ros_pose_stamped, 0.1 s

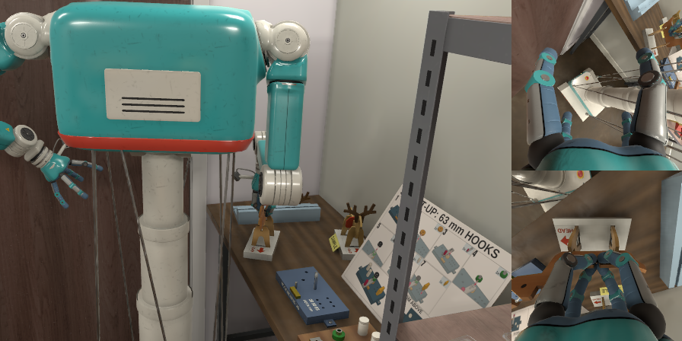R 219 -270 892, 1 -3 -100, 52 -85 3, 4, tips 0 -9 122, 11 0 122, 0 8 123, -8 0 122. L 253 267 944, 23 -68 -70, 25 -66 71, 126, tips 0 73 123, 73 0 123, 0 -73 123, -73 0 123. Base. Camera -1166 -149 1519, 94 -6 -34, -5 -100 4
right_pose: {position: {x: 0.2186, y: -0.2696, z: 0.8919}, orientation: {x: 0.962, y: 0.272, z: 0.001, w: 0.017}}
right_gripper: {position: 0.0040}
right_thumb: {thumb_x: 0.0000, thumb_y: -0.0094, thumb_z: 0.1217}
right_index: {index_x: 0.0109, index_y: 0.0000, index_z: 0.1221}
right_middle: {middle_x: 0.0000, middle_y: 0.0081, middle_z: 0.1226}
right_ring: {ring_x: -0.0082, ring_y: 0.0000, ring_z: 0.1221}
left_pose: {position: {x: 0.2531, y: 0.2674, z: 0.9441}, orientation: {x: 0.908, y: 0.159, z: 0.058, w: 0.382}}
left_gripper: {position: 0.1261}
left_thumb: {thumb_x: 0.0000, thumb_y: 0.0727, thumb_z: 0.1231}
left_index: {index_x: 0.0728, index_y: 0.0000, index_z: 0.1231}
left_middle: {middle_x: 0.0000, middle_y: -0.0728, middle_z: 0.1231}
left_ring: {ring_x: -0.0728, ring_y: 0.0000, ring_z: 0.1231}
base: {forward: 0.0000, left: 0.0000, turn_left: 0.000}

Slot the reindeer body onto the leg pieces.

right_pose: {position: {x: 0.2191, y: -0.2705, z: 0.8879}, orientation: {x: 0.962, y: 0.272, z: 0.001, w: 0.018}}
right_gripper: {position: 0.0000}
right_thumb: {thumb_x: 0.0010, thumb_y: 0.0186, thumb_z: 0.0995}
right_index: {index_x: -0.0281, index_y: 0.0010, index_z: 0.0811}
right_middle: {middle_x: 0.0020, middle_y: -0.0319, middle_z: 0.0807}
right_ring: {ring_x: 0.0288, ring_y: 0.0010, ring_z: 0.0812}
left_pose: {position: {x: 0.2535, y: 0.2671, z: 0.9442}, orientation: {x: 0.908, y: 0.160, z: 0.057, w: 0.382}}
